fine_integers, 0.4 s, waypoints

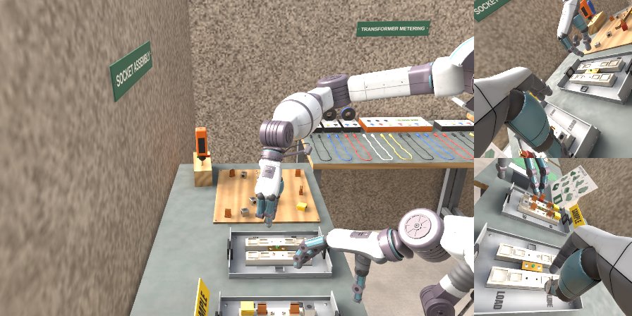R 695 80 953, 0 -1 -100, 30 95 -1, 5, tips 21 40 153, 24 77 155, 9 55 93. L 557 345 971, 32 -4 -95, -84 45 -30, 119, tips 21 14 152, 30 -130 154, 6 -130 154. Base. Camera 697 1068 1592, 9 -91 -41, -100 -9 -1
69512,7996,95265,4742,31036,-99,522,2089,3999,15345,2367,7652,15539,894,5471,9259,55688,34471,97142,-14994,24509,-2900,11900,2150,1360,15192,2992,-12964,15358,583,-13016,15447,0,0,0

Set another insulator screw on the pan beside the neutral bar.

71748,-8892,95132,11197,29309,-154,535,2107,4054,15343,2336,7635,15537,894,5472,9221,55681,34529,97094,-15004,24511,-2881,11900,2150,1360,15192,2991,-12958,15361,583,-13011,15448,14,-5,-1
